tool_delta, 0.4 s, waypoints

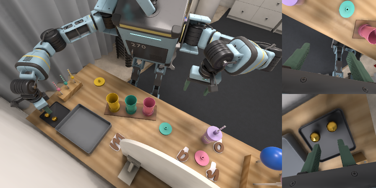R -495 735 362, -2 100 -2, -72 0 69, 37. L 267 522 365, 0 100 0, -96 0 28, 80. Base. Camera 814, 3 84 54, 100 -4 0

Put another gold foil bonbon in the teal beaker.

R520514509500501502500 L500500500 B500500500
